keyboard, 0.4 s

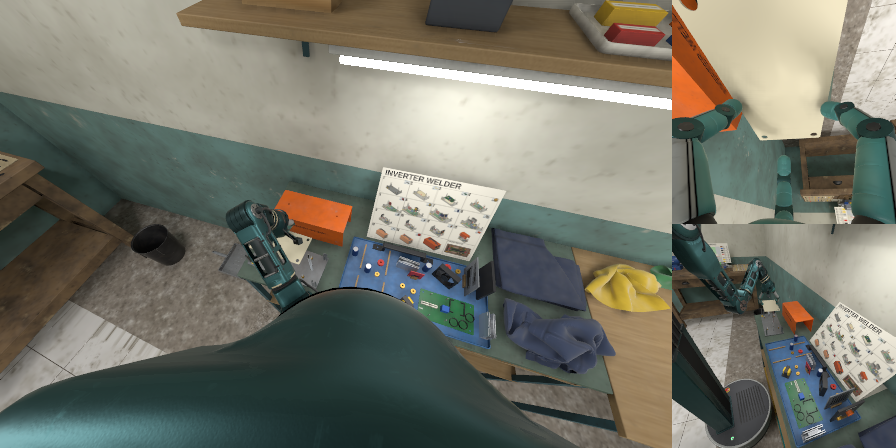R -221 656 370, -31 93 18, -83 -17 -54, 97, tips 0 -63 152, 49 28 153, -44 25 153. Base. Camera 844, 0 84 54, 100 0 0

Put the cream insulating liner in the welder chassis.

> a2 f14 s1 i1 x14
